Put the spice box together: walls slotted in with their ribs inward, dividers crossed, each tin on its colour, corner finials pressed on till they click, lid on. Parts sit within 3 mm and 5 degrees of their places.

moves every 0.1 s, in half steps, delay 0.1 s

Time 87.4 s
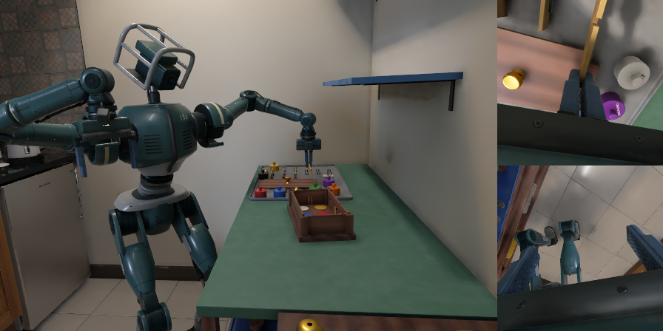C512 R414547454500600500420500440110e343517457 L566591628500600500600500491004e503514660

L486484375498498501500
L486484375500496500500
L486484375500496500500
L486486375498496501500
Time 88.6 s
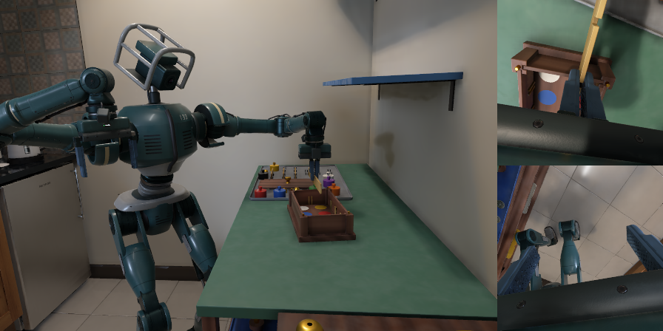C512 R414547454500600500420500440110e343517457 L557584545500600501600500499004e540546612

L485498379498498501500
L484500390499498498500
L489500418499498498500e499494423
L495498451e499484458
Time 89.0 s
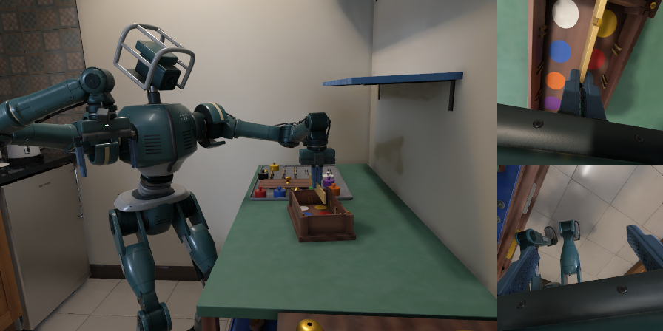C512 R414547454500600501420500440110e343517457 L554584519500600500600500501004e541549589

L497498478e501486483
Le501496496
hold
hold
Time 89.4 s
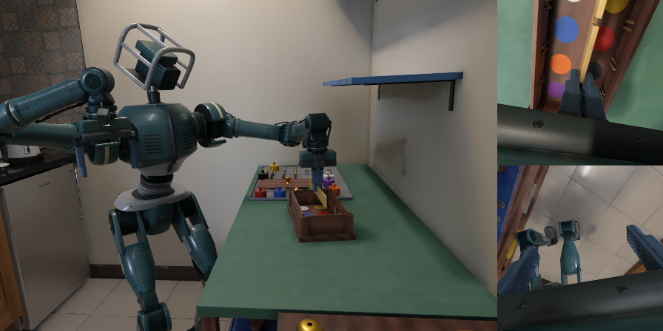C512 R414547454500600501420500440110e343517457 L553583515500600500600500501004e541547586

L501512502
L501522502
L500524500
L500524500
